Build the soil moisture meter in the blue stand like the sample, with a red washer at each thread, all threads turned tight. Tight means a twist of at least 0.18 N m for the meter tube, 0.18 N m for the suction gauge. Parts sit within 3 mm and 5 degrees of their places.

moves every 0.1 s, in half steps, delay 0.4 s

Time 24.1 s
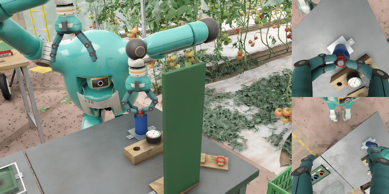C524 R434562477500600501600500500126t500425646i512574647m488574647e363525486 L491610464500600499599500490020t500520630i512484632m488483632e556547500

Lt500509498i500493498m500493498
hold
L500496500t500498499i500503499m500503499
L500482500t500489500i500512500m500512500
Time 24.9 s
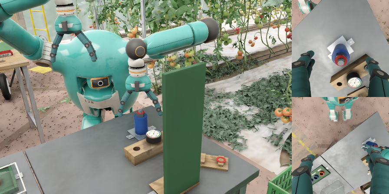C524 R434562477500600501600500500126t500425646i512574647m488574647e363525486 L491610464500600500599500490126t500574646i512428647m488427647e556547500

L533434480500488500500t500495500i500513500m500512500
L539434475500488500500t500494500i500513500m500513500
L542436473502488499500t500493500i500512500m500512500
L545440470500488500500t500492500i500512500m500512500
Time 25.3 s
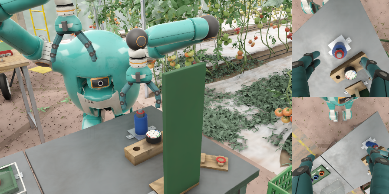C524 R434562477500600501600500500126t500425646i512574647m488574647e363525486 L493600463500600499600500493100t500560646i512443646m488442647e556544502

L548446468500488500500t500491500i500512500m500512500
L550458467500488500500t500491500i500512500m500512500
L552470465499488498500t500491500i500505500m500505500
L548488468500488497500t500491500i500505500m500505500
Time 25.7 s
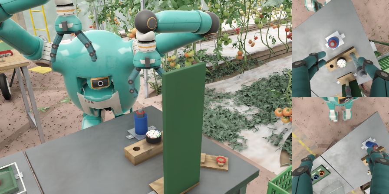C524 R434562477500600501600500500126t500425646i512574647m488574647e363525486 L501586458500600500600500502079t500553646i512458646m488457646e557542505

L542504473502490499500t500489500m500503500e502500503
L525520483500494500500i500501500m500501500
L511528494t500497499i500504499m500504499
L503522500t500497500i500501500m500501500
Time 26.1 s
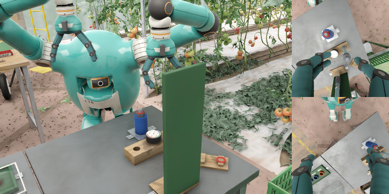C524 R434562477500600501600500500126t500425646i512574647m488574647e363525486 L512576451499600500599501511056t500543646i512470646m488469647e557541505

Lt500497500i500501500m500501500
L497502500t500494499i500502500m500503500
Lt500499500i500500501m500501500
Lt500499500i500499500m500499500
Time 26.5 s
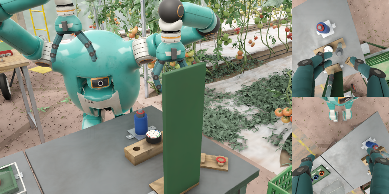C524 R434562477500600501600500500126t500425646i512574647m488574647e363525486 L518580447499600500599501516044t500533646i512472646m488471646e558542506

Lm500499500
L498508501i500499500
L497524502499500498500
L497536502
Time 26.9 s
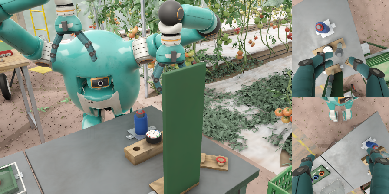C524 R434562477500600501600500500126t500425646i512574647m488574647e363525486 L518581447499600500599501516038t500529645i512474647m488474646e558543506

L497536500
L500532500
L500524500
L500516500
